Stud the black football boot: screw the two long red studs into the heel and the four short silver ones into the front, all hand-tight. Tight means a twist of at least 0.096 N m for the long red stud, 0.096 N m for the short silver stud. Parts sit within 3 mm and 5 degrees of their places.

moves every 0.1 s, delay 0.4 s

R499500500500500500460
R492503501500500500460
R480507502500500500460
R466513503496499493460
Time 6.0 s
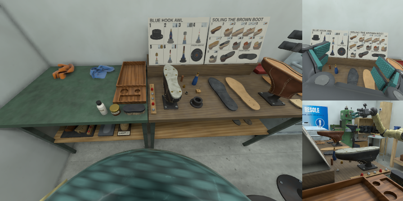C549 R626533343491514599597525506112e682590198

R456518503490497482460
R451520504485494473500
R450521504483492470500
R451521504481490469500
R453520503481487470500
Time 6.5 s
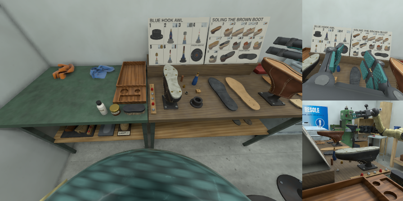C549 R615537344491519598598517506046e683587201

R454519503481485471500
R456518503480483472500
R456518503479480473500
R455518503478478474500e475448563
R455518503478476475500e469452565
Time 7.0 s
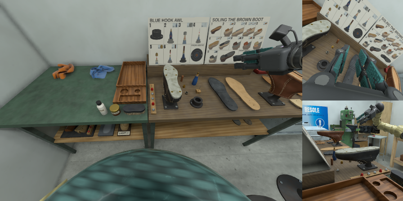C549 R589549345494553584590467528029e686561228

R454519503476473477500e465457564
R453519503477470480500e462464562
R452518503485467484500e466477554
R452519504492465489500e471489545
R452520503495464492500e474496541
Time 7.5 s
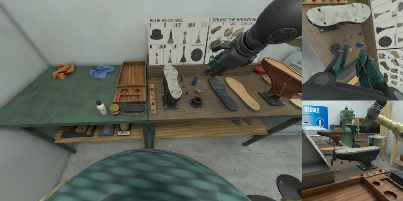C549 R564560347500584554546451575029e674532262

R450519504497464493500e474499541
R449519505498464494500e472502542
R450520505498464495500e471506541
R452523504498464494500e468508542
R455528504496465493500
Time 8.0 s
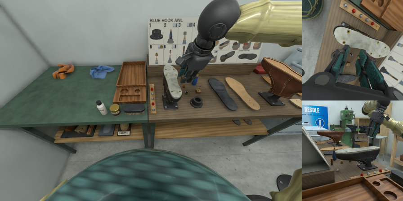C549 R537570349497594534477466591029e655520291

R461535504494466491500
R471542503492467490500
R484545501491468492500
R493543500491469493500
R498535499492470494500e490528519
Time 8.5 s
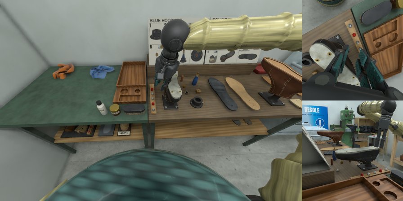C549 R511584351491597522420480557029e637522315

R499524499492474496500
R500512499495486498500
R501503500499496499500
hold
hold
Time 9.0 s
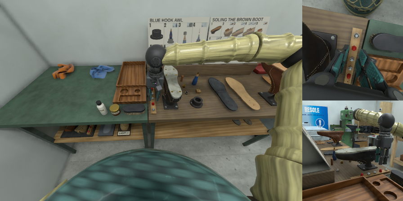C549 R504606351499600503400499503029e624535331

R497505499
R496510498500501500500
R496513499
R498515499
R499516499
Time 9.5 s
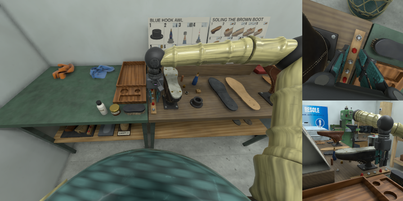C549 R504608351500600500400500495029e623538333

R499516500
R499512500
R500507500
hold
hold
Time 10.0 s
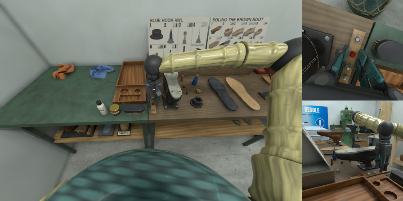C549 R503616351500600500400500496029e621541335

R500500500500500500471
hold
hold
hold
hold
hold
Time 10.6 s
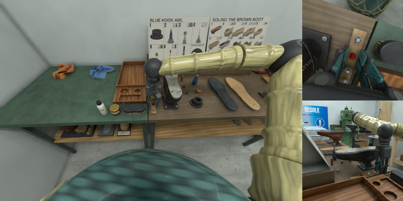C549 R503619351500600500400500496029e621543336

R500489500500497500500
R500477500500493500500
R499465499500488500500e502488495
R500456500500483500500e502486494
R505452499500481500500e504485491
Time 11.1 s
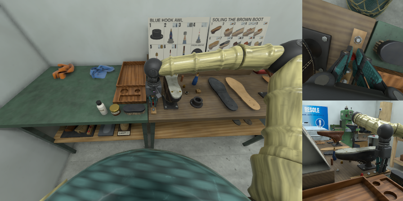C549 R503618351500600500400500496013e621543336

R511452498500480500500
R523457496500479500500
R534464494499479499500
R539474493499480499500
R538481494499480500500
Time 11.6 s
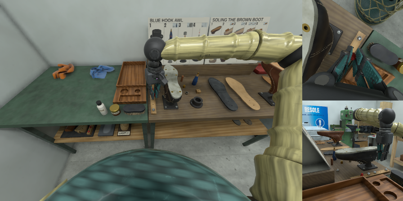C549 R505596350500600500405500468013e623536332

R532488495499482500500
R523493496500484499500
R511498498500490499500
R503500500
hold
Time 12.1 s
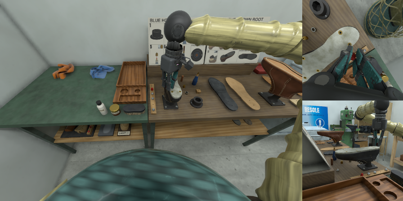C549 R523580347499600500425499434013e638534320

hold
R500507499
R499513498
R500513498
R500510498
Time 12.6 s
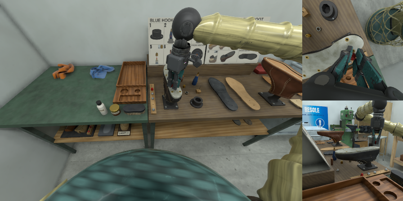C549 R528579347500600500433500426013e643536316

R499507499
R499505500e500505502
R500503500e500505502
R500502500500504500500
R500501500500522500500
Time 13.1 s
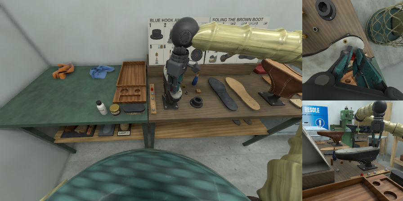C549 R528585346500600500433500426013e644538316

R500500500500542500500
R500500500500551499500e499484494
R500500500500552499500
R500500500500552500500
R500500500500552500500
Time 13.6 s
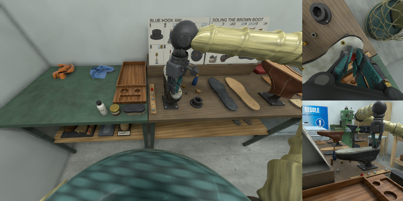C549 R527586346500600500417500444013e644539316

R500500500500552499500e497483493
R500500500500552499500
R500500500500552499500
R500500500500552499500e496482493
R500500500500552499500
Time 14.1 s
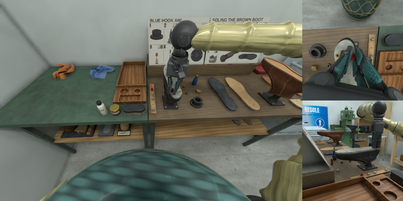C549 R527586346499600500404500529013e643529312

R500500500500552499500
R500500500500552499500
R500500499500552499500e494481491
R500500499500552499500
R500500499500553499500
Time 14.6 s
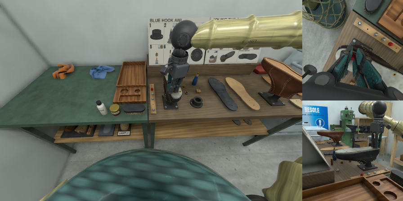C549 R527586346500600500482500598013e642519308

R500500499500553499500
R500500500500553499500
R500500499500554499500e489477489
R500500499500555499500
R500500499499555499500
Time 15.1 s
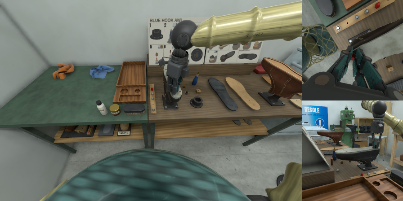C549 R527586346500600500566500575013e638507302

R500500499499555499500
R500500499500554499500
R500500499500554499500
R500500500499551499500e478474485
R500500500500541499500
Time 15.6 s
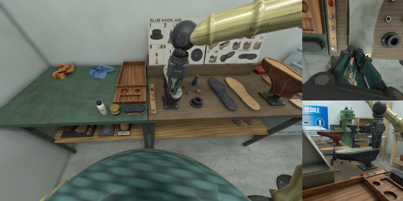C549 R527586346499600500596501471013e632494295

R500499500500528499500
R500499500500514499500
hold
hold
R500499500500500499514
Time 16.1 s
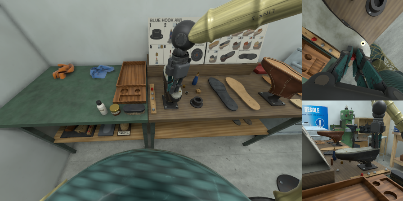C549 R527586346499600500537501407013e621480286

R500499500500500500512
hold
hold
R499500499500493499500
R499500499500472499500
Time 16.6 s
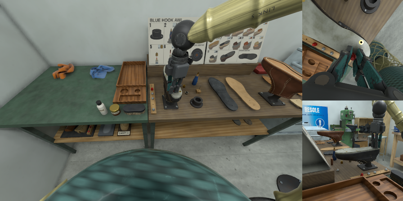C549 R527586346500600500530500405021e619477285

R499501500500453500500
R501501501499446501500
R500500500500445500500
R499500500500445500500e520530518
R499500500500446500500
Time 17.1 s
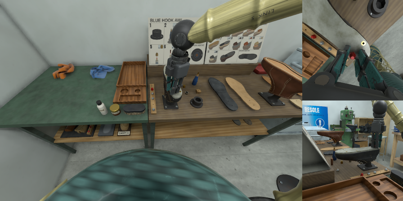C549 R527586346500600500556500417025e621480287

R500501501500446500500
R500500499500445500500
R499500499499445500500
R500501500499446500500
R500501501500447501500e511526512
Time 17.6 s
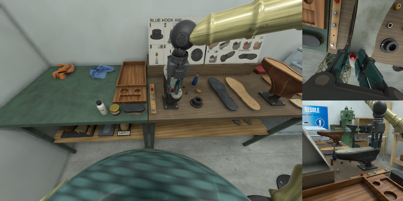C549 R527586346500600500600500507025e632496296

R500500500500448501500
R500500500500448500500
R499500499500448500500
R499500500500448500500e505522511
R500500500500448500500
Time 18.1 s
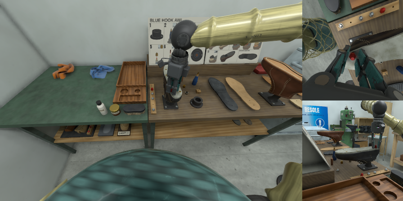C549 R527586346500600500545500589025e639510303

R500500500499448500500
R499500500499448500500
R499500500500448500500e502520510
R500500500500448500500
R500501500500448500500
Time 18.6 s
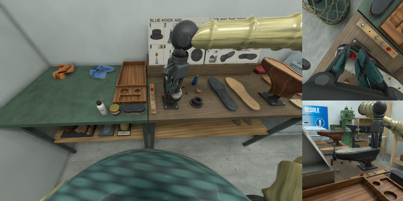C549 R527586346500600501458499591025e642521308

R499500500500448500500
R499500500500448500500e501518508
R500500500500448500500
R500501500500453500500
R499500500500463500500
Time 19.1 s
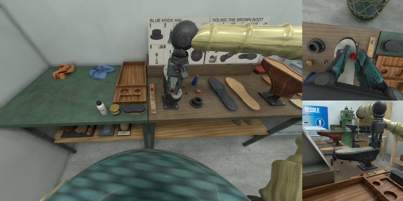C549 R527586346500600500400500505025e644531313

R499500499500476500475
R500500499500490500500
R500500500
R500500500500500499500
hold
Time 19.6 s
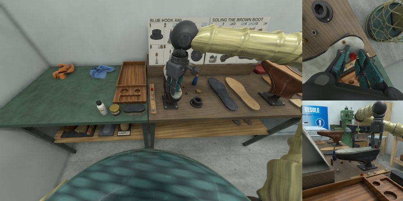C549 R527586346500600500430500429025e644539316

hold
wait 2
R500500500500522500500e500496498
R499500500500544500500
R499500500500552500500
R499500500500553500500e500484493
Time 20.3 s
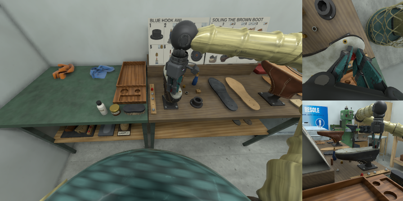C549 R527586346500600500433500426013e644540317

R500500499500552500500
R500500499500552500500
R500500499500552499500e497483493
R499500500500552499500
R499500500500552500500
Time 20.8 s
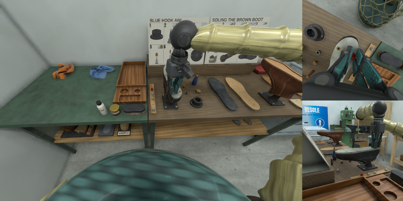C549 R527586346500600500401500489013e644533314

R500500499500552500500e497483492
R500500499500552499500
R500500499500552499500
R499500499500552499500
R499500499500552499500e494481492
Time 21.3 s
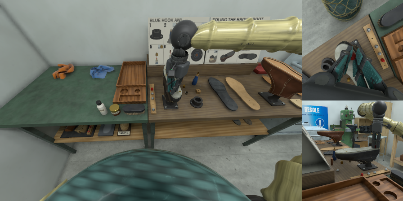C549 R527586346500600500429500571013e642523310

R500500499500552500500
R500500499500552500500
R499500499500553499500
R499500499500554499500
R499500499500554499500e489477489
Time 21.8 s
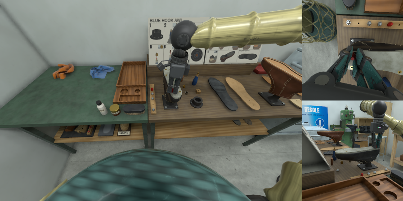C549 R527586346500600500531500595013e640513305

R499500499500554499500
R499500499500555500500
R499500499500555499500
R499500499499555499500
R499500499499555500500e481473485
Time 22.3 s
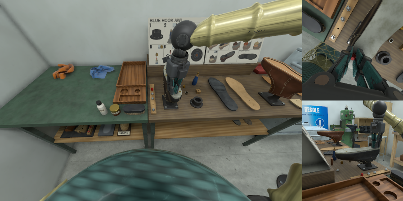C549 R527586346500600500597500524013e635501299

R499500499500551499500
R499500499500541499500
R499500499500529499514
R499500500500514500512
hold
